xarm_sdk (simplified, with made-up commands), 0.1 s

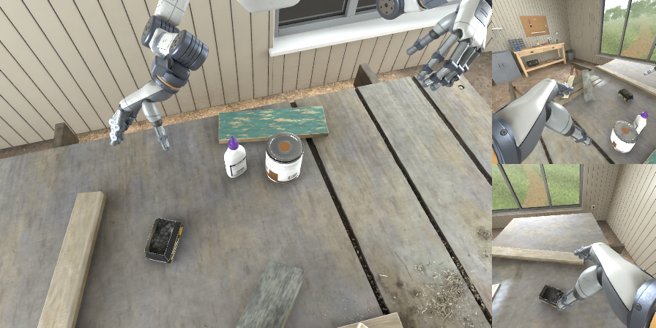R 527 -419 1026, 57 -23 -79, -37 -93 0, 96, tips 15 -12 123, 21 106 124, 4 106 125, -13 107 122, -28 104 102. L 560 163 1134, -2 -61 -79, -90 36 -25, 96, tips 15 12 123, 21 -106 124, 4 -106 125, -13 -107 122, -28 -104 102. Camera 982 -259 1572, -53 8 -84, 22 97 -5
right.set_servo_cartesian([526.9, -418.7, 1025.6, 179.9, -38.0, -21.6])
right.set_gripper_position(850)
right.move_thumb(14.9, -12.0, 123.1)
right.move_index(21.1, 105.7, 124.2)
right.move_middle(3.9, 106.3, 125.3)
right.move_ring(-12.5, 106.7, 121.6)
right.move_little(-28.1, 104.4, 102.2)
left.set_servo_cartesian([559.8, 163.3, 1134.3, -162.4, -33.6, -121.7])
left.set_gripper_position(850)
left.move_thumb(15.1, 12.0, 123.1)
left.move_index(21.1, -105.7, 124.2)
left.move_middle(4.0, -106.2, 125.3)
left.move_ring(-12.5, -106.9, 121.5)
left.move_little(-28.2, -104.4, 102.2)

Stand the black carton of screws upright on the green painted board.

right.set_servo_cartesian([568.3, -430.9, 1039.7, 181.2, -38.4, -25.0])
left.set_servo_cartesian([559.9, 163.4, 1134.1, -162.4, -33.6, -121.7])
